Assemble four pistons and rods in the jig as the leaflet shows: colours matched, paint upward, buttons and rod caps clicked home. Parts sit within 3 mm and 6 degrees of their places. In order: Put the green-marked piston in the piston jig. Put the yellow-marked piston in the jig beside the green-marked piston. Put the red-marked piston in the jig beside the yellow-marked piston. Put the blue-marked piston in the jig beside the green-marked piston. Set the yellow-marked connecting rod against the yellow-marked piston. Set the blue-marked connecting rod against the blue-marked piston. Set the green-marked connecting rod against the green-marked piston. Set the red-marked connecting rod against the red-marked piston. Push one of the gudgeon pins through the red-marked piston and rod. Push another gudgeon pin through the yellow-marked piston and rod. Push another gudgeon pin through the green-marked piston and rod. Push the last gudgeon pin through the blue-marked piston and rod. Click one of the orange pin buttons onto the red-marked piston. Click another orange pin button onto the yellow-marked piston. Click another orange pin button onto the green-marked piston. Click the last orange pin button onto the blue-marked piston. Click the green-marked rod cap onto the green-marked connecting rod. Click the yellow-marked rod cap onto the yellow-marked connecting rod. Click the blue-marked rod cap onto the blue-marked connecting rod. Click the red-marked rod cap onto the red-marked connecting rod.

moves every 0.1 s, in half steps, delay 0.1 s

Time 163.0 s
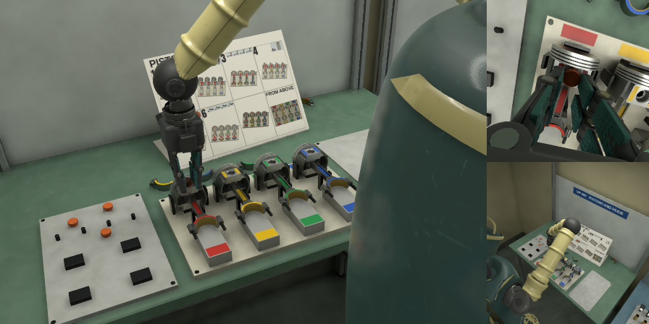C532 R462645470499600500592500539021e548504473

R500522500e493516506
Re495514505
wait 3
R500506500
R500500500
R500498500500502498500
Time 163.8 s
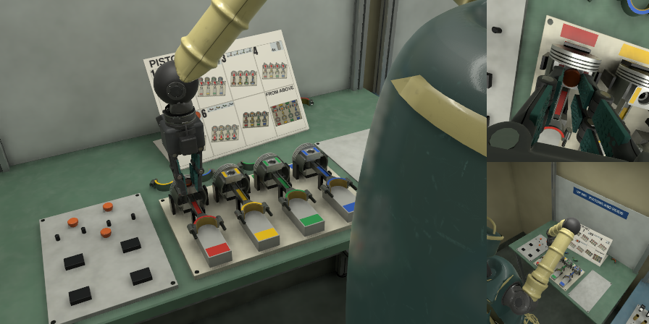C532 R462647470499600501592500539021e548504473

R500498500500502500512
R500498498500500500500
hold
R500500500
hold
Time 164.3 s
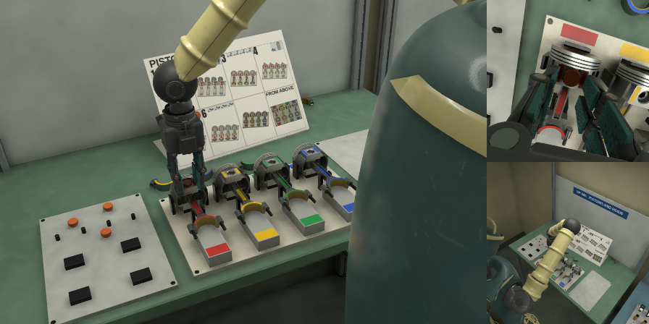C532 R462646470500600500592500539034e548504473

hold
R500486498
R495470497500500500503e512488499
R479462489500496500500e503490495
R458466479500492500500e485498489
R434488466500488500500e457514483
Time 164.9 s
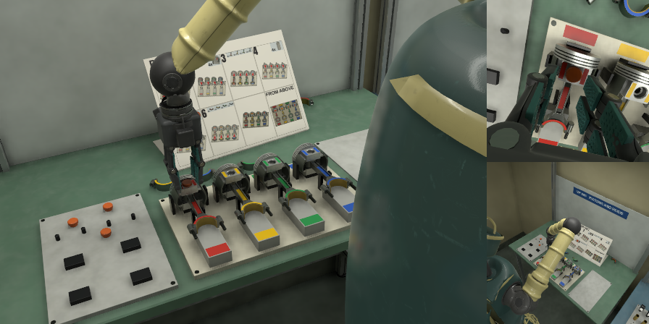C532 R461641470500600500592500540037e549502473

R416510458500486500500e436534480
R411524453500484500500e427544478
R411528453500484500500e427548476
R411528455500484500500e428550474
R414530457500484502500e430554473
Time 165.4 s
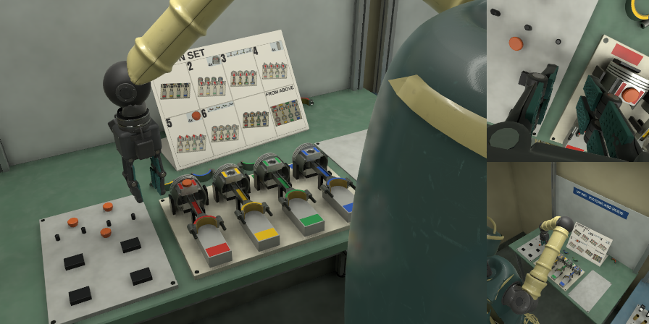C532 R440643459500600500586500551037e533511468

R422534459500486502500e438552474
R434536466500490502500e447550478
R456532478500492502500
R477524489
R493514496
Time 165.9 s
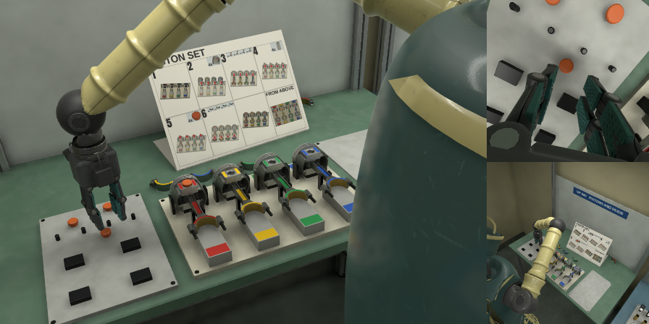C532 R421652450501600500579500561037e518525462

hold
hold
R500510502
R500520502
R500528502
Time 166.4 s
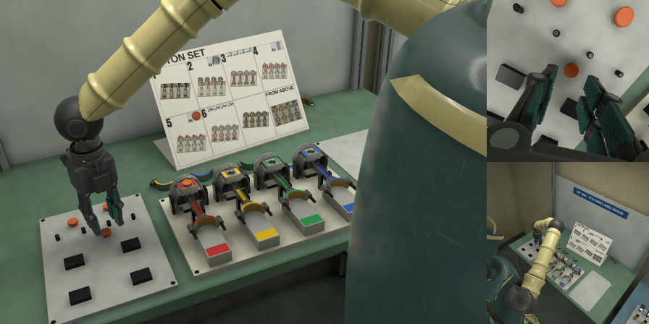C532 R420654450500600500579500561037e516526461

R500530500
R500526500
R500518500
R500508500
hold
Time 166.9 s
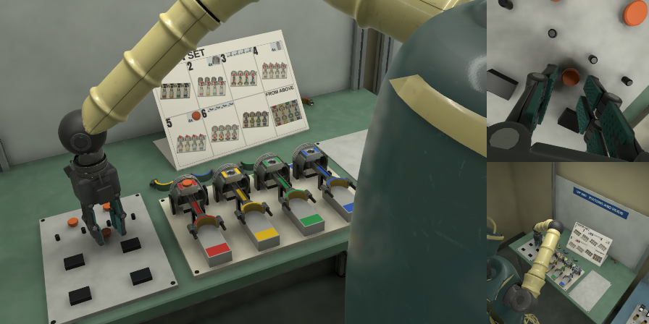C532 R420661450500600500579500561037e514530461

hold
R500500500500500500463
hold
hold
hold
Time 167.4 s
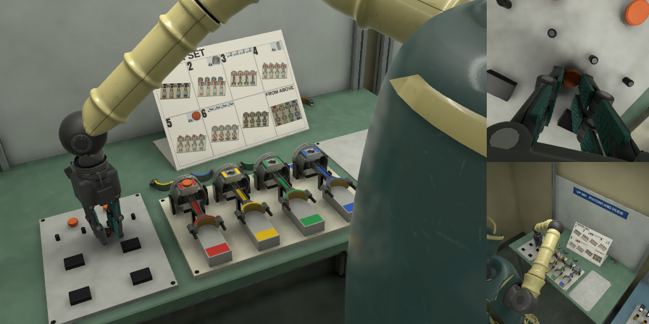C532 R420662450500600500579500561022e514530461

hold
hold
R500484498
R500464498e511482504
R500438500e519466504
R506420501e525452502
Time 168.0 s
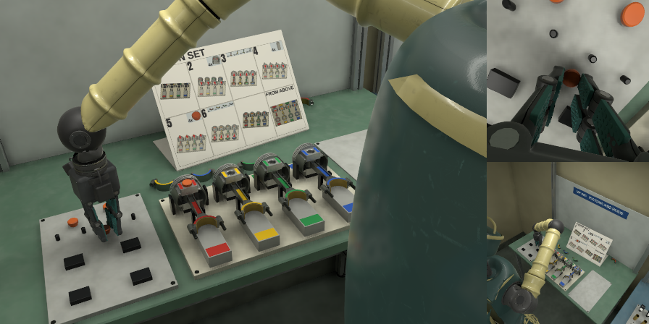C532 R420658450500600500579500561021e515528461

R521414509500502500500e539440507
R541422519500504498500e551440515
R568446533500506498500e563444524
R586474543500510500500e569452531
R595492547500512500500e572460534
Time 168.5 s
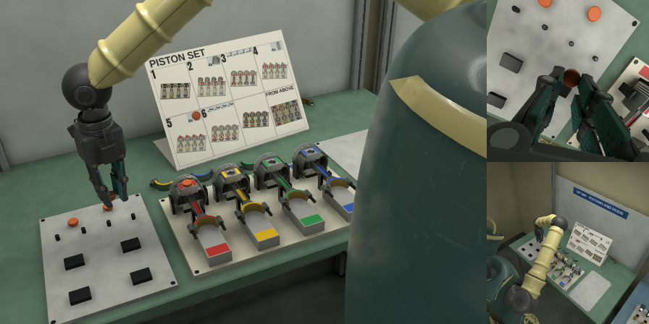C532 R428639453500600501581500559021e527513464

R597498547500512498500e571466532
R597500545500510498500e571468530
R595500545500510498500e570470528
R595500547500512498500e572472524
R595500545500512498500e573474522
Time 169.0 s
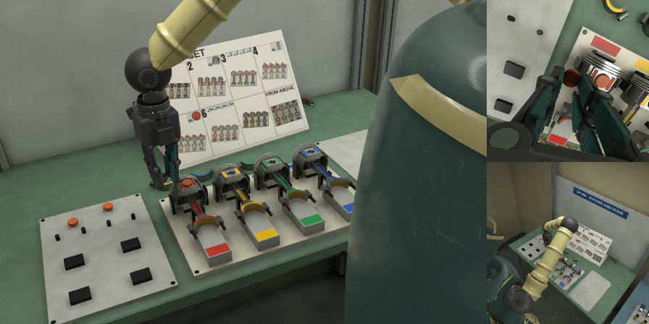C532 R454637466499600501586500550021e547503472

R595500545500510498500e573476522
R595502545500510500500e573478520
R588508541500510500500e566486519
R576516535500508498500e553494516
R551520525501506498500e529500512
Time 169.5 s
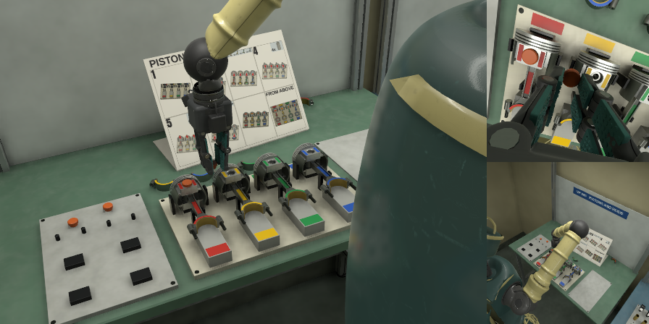C532 R479638477499600500591501542021e566498478

R526522512e508506506
R507514504e497504503
Re496502501
hold
hold
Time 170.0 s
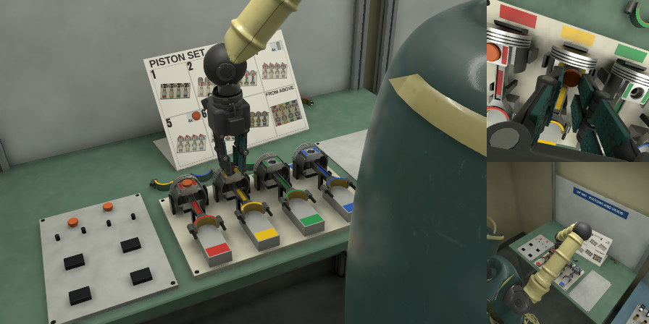C532 R486642481500600501592500539021e570498479

R500506498498502500500
R499512496
R500514498
R500512500
R500514500
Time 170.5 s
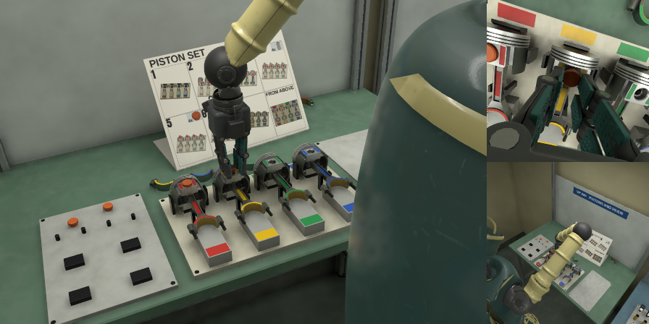C532 R486644481500600500592500538021e569499480

R500518500
R500522500
R500522500
R500518500
hold
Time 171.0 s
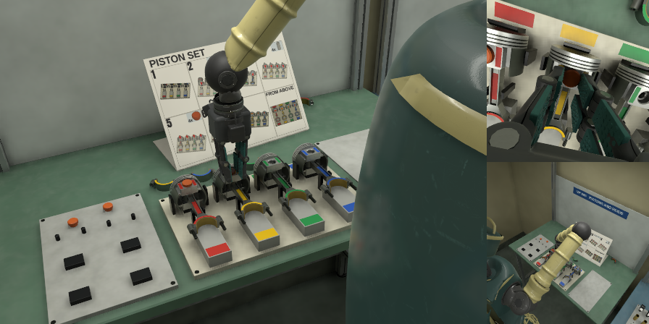C532 R486646481499600501592500538021e567500480

hold
R500508500
R500500500
hold
R500500498500500498513
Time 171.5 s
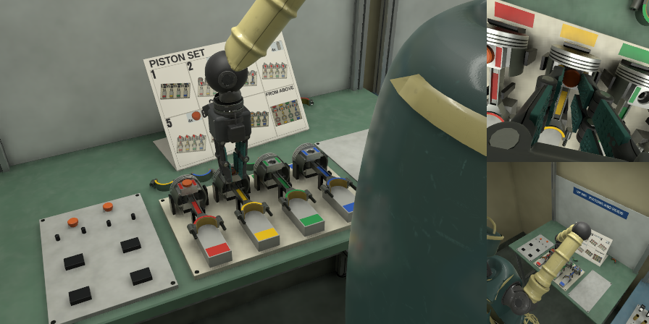C532 R486646481499600500592500538021e568500480

R500500498
R500498498500500500500
R500498500
R500500500
hold
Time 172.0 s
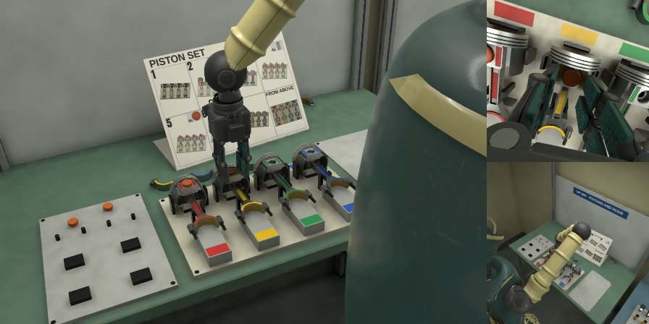C532 R487646481500600500592500538034e568500480

hold
hold
R498484499
R491470498500498500500
R463466492500490500500e498500499
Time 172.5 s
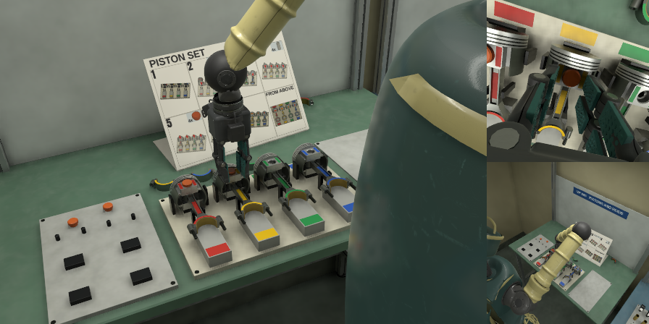C532 R486645481500600500592500538035e568499480

R431472488500484500500e473514498
R408484483500478500500e448526496
R396496479500476500500e435534495
R396502477500474500500e431540494
R396502479500474500500e428544490
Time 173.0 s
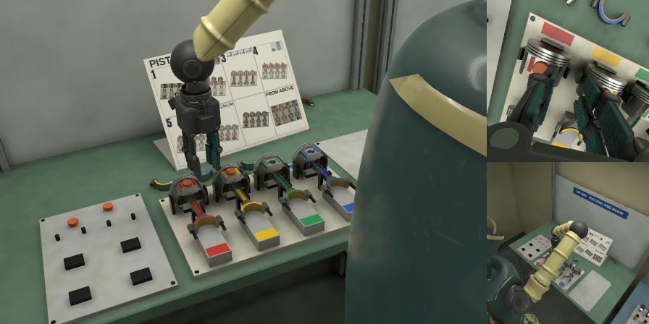C532 R468639478500600500585500552035e559503479

R397502481500474502500e429544488
R394504480500476502500e431546486
R394504478500476502500e430548482
R396504479500474502500e429550478
R397502481502474501500e430552475
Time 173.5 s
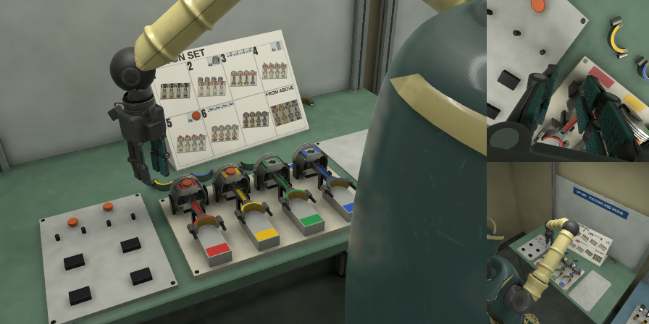C532 R440640472500600499571500571035e540516475

R396502479502474501500
R396504477500474502500
R394506480500476502500
R397510481500476502500e426568458
R401518482502476501500e430576455
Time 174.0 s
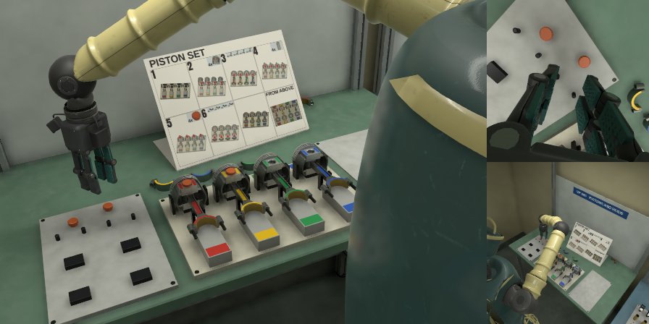C532 R412641467500600499552500586035e520531466

R418538484502480501500
R442554489502486501500
R472552494
R492538500
R501518504
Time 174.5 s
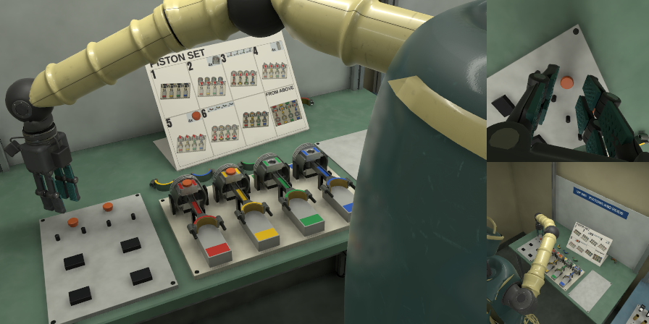C532 R393651463501600499538500592035e505550456

R502506501500500502500
hold
hold
R498510500
R499520502
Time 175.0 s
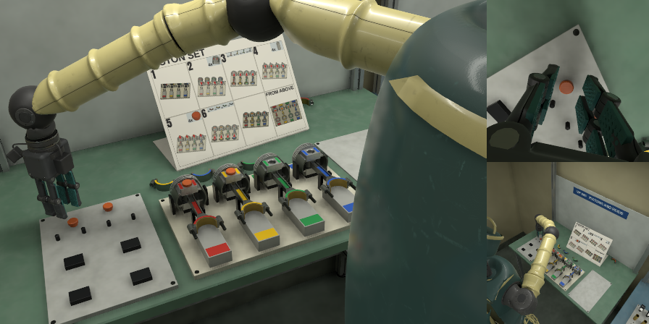C532 R393654464500600500538500592035e504551456

R499528502
R499530502
R500526500
R501518498
R500508498
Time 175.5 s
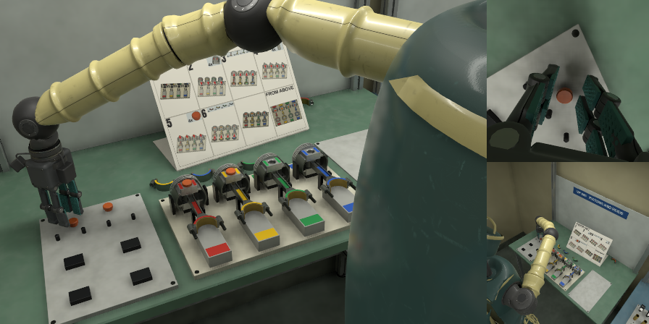C532 R393660464500600500538500592035e503556456

R500502500
R500500500
R500500500500498500466
hold
hold
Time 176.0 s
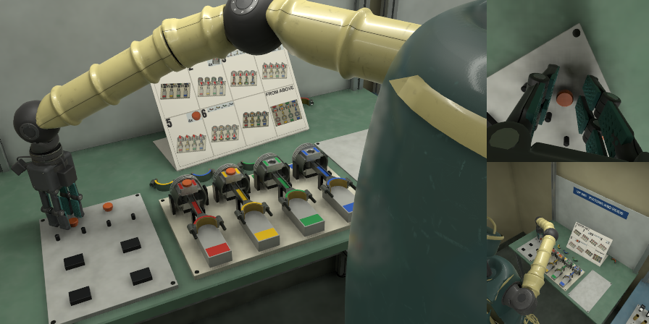C532 R393662464500600500538500593034e503557455

hold
hold
hold
R500484500e505494505
R500464500e507478504
R502438501e509458504
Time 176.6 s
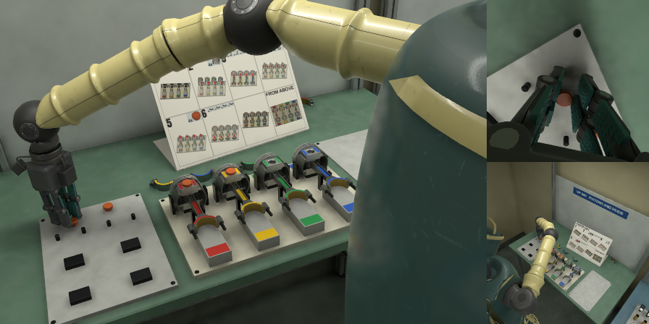C532 R393661464500600500537500593021e503556456

R506418499500498500500e516446508
R524412505500488500500e532436523
R548422511500474498500e550432537
R574448519498458499500e569440556
R594474523498446499500e581450565
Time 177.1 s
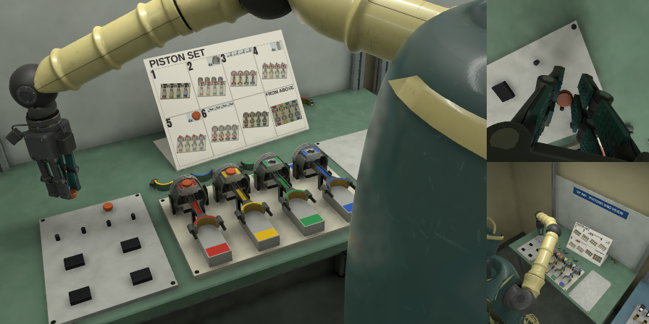C532 R398641465499600501528499596021e510541461

R604494525500442498500e588464569
R605498526500440498500
R606502524500438498500
R604502525500440498500e590486559
R606502524499440496500
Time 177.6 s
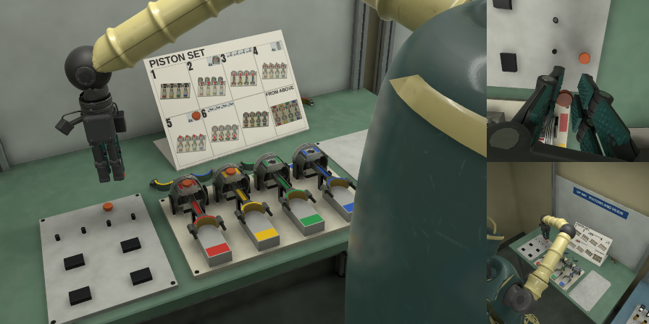C532 R424637472499600501475499597021e534530478

R607504526497440497500
R606502524498440499500e598496549
R606502524500440498500e599498544
R606502524500438498500e600500540
R604502525500440498500e599502534
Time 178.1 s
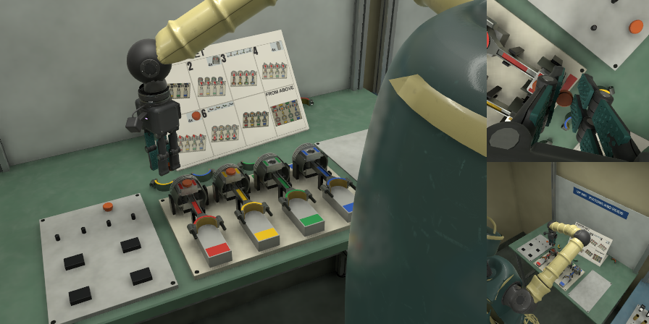C532 R452637478499600500428499569021e560527491

R604502525500440498500e602504531
R604502525500440498500e603504527
R606500524500440498500e604506523
R604502525500440498500e605510518
R603502525500440498500e608510513
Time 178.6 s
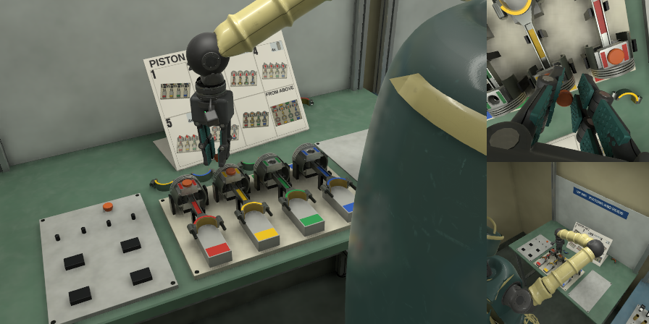C532 R481638484499600500402499520021e588528498

R602504523500442498500e605510508
R595508521500446498500e596512504
R583516519500452498500e583516503
R554522512500468498500e552518502
R528522506500484500500
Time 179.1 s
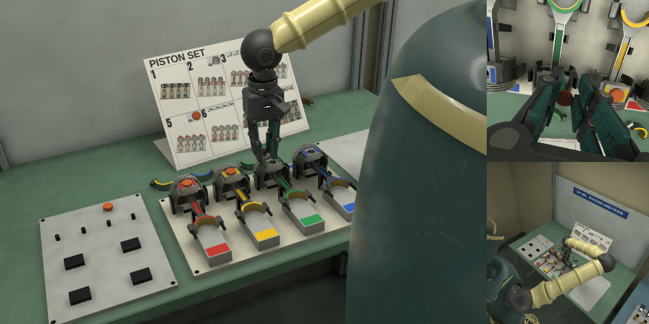C532 R507640490499600500405499468021e615531500

R509514502502494500500
R502504500
hold
hold
R498508500
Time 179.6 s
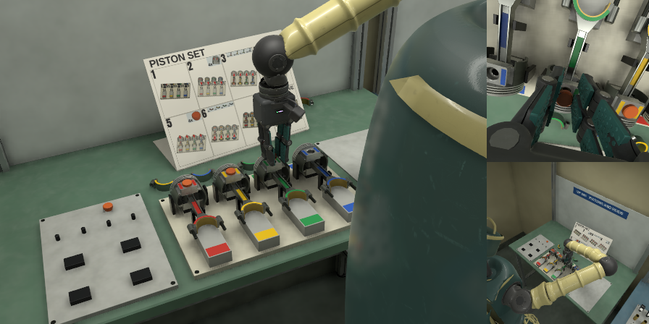C532 R511643491500600500408500461021e619533501

R498514500498500499500
R498518500
R500518500
R500522500
R500526500
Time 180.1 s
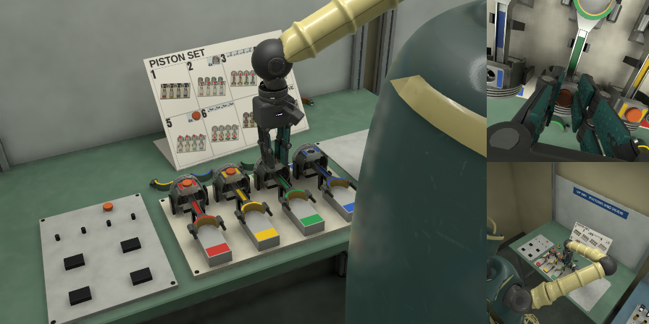C532 R511645491500600500408500461021e617534501

hold
R500518500
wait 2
R500510500
R500502500
R500500500e502506501
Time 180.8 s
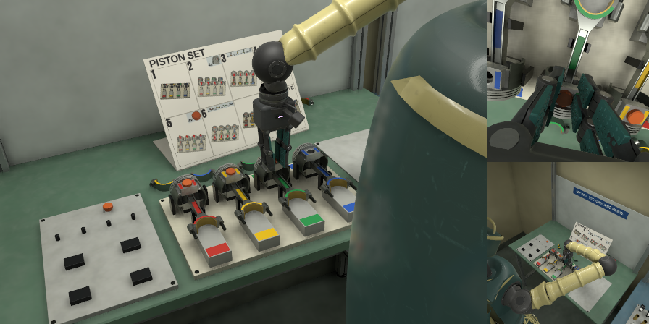C532 R511646491500600500408500461021e617534501

R500500500500500500513
hold
hold
R498500499
hold
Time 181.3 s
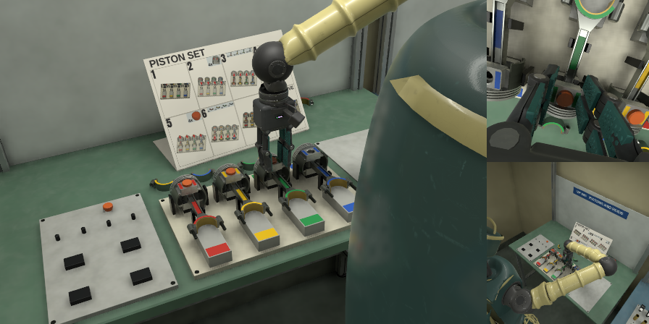C532 R511646491500600500408500461035e617535501

hold
hold
R498484499
R489468498
R459464491e467484498
R426472485e434490501
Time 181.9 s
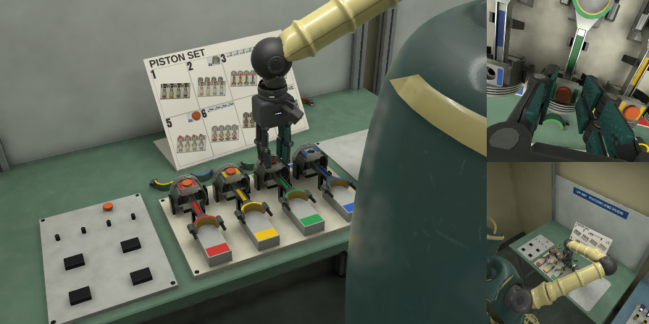C532 R510643491500600500408500461035e617533501

R403484480e405494500
R394496478e392498497
R392500476e394504494
R392500476e395508490
R394502476e398510487
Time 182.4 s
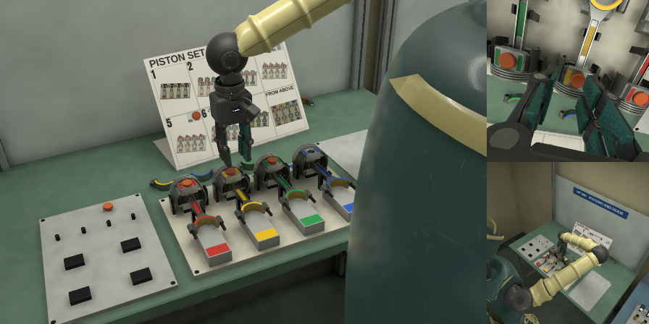C532 R485639486501600500408500461035e593531500

R392502478e399512483
R392502478e403514480
R392502476e402520476
R394500478e405518471
R392502478e406520467
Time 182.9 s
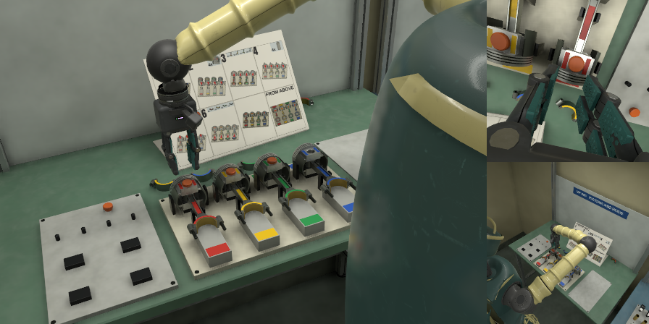C532 R456639480501600499408500461035e565535495

R392500478e407522464
R392504476e408526460
R394508478e407532456
R398518479e411538453
R420542484e427548462
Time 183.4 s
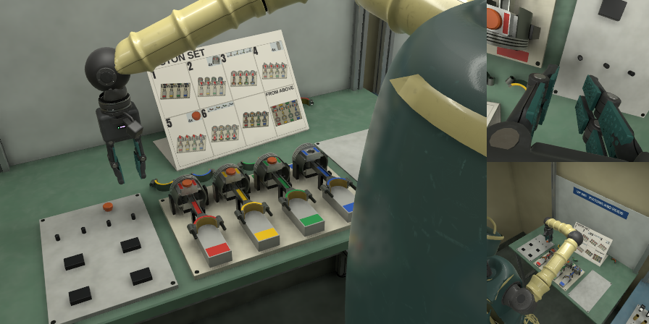C532 R427640475501600499408500461035e539543485

R446560490
R475558498
R494540501
R500520502
hold
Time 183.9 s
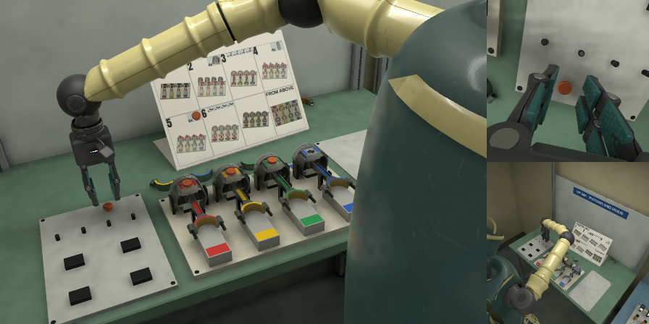C532 R414653472501600499408500461035e526553478

hold
hold
R502510501
R501520504502500501500
R500530502
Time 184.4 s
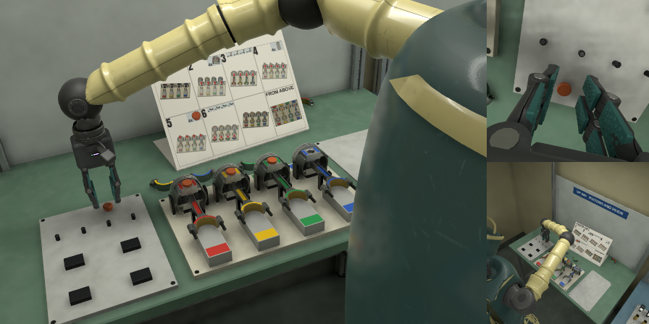C532 R414654472500600500408500461035e526554478

R498530500e496524501
R500526500
R500518502
R500510500
hold
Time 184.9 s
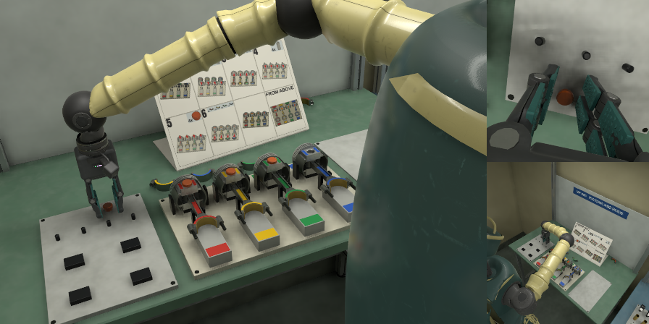C532 R414661473500600501408500461035e525558478

hold
R502498500500500500466
hold
hold
hold
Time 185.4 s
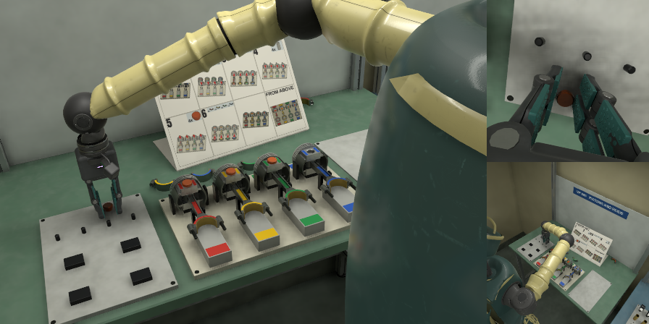C532 R414662473500600501408500461022e526558478

hold
hold
R500484500
R500464500
R500434500
R504416499e515454505
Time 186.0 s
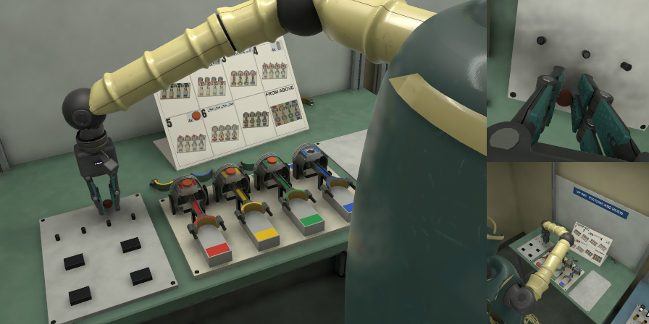C532 R414658473499600501408500461021e526556479

R522410507e535448516
R550422513e552446527
R577448521e573450538
R598476524e587462545
R605492526498500499500e593472546
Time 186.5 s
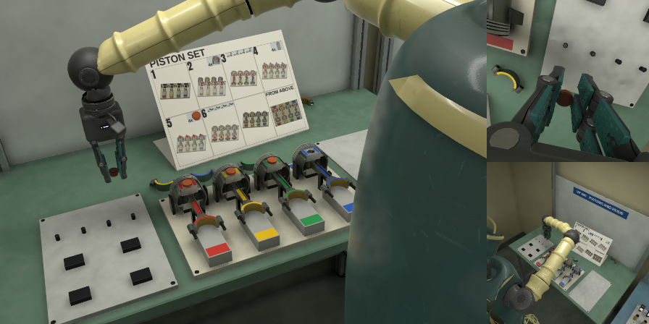C532 R424638475499600501408500461021e538542484

R607500526e594478541
R607502526e595480537
R607502526e597484535
R607500526e593484529
R609502527e599486526
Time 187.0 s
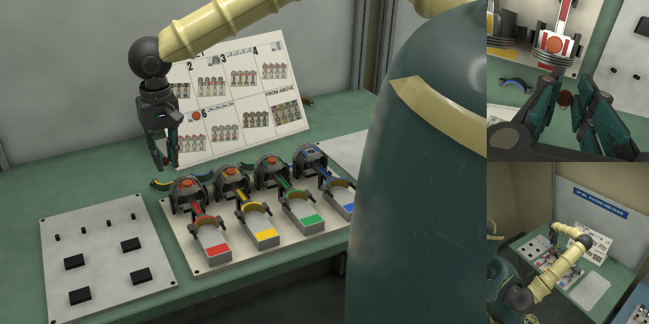C532 R452637482499600501408499461021e563535495

R609502526e600490523
R607500526e601492519
R607502526e598492514
R607502526e601496511
R607500526e607498508
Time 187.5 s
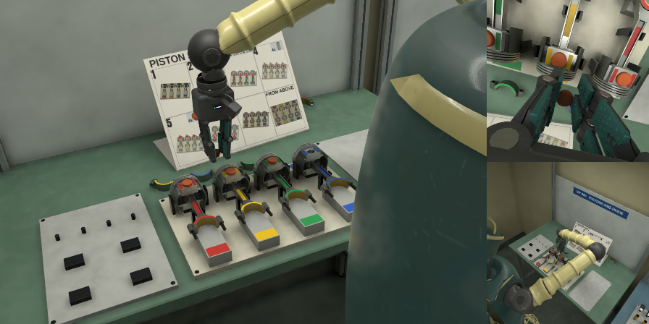C532 R481637489499600501408499461021e591531500

R607502526e606502504
R607502526e604502498
R607500526e605504493
R607502526e611510490
R605502526500500498500e603512486
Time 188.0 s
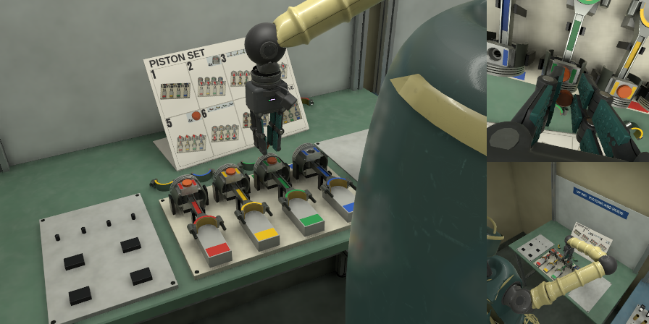C532 R510637495499600500408499461021e620532500

R598510524e595514484
R585516521e583520484
R559522513
R532522505500500498500
R509514502
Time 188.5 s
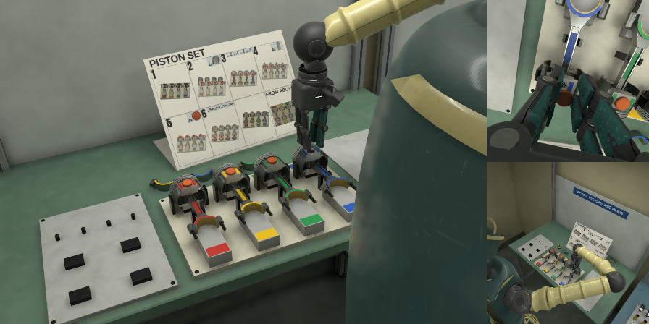C532 R533641501499600500408499461021e644536496

hold
R500500500
hold
hold
hold
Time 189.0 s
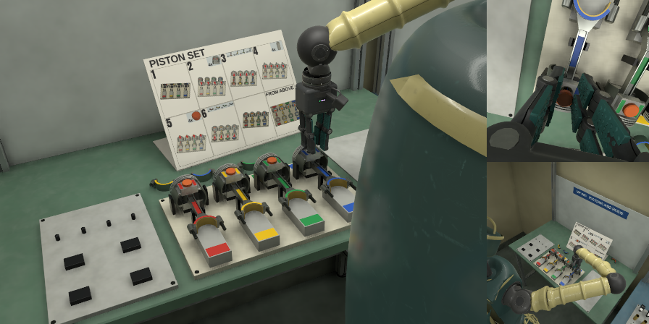C532 R535642502500600500408500461021e645537496

R498504499
R495510497
R498514499
R498514499
R500512498
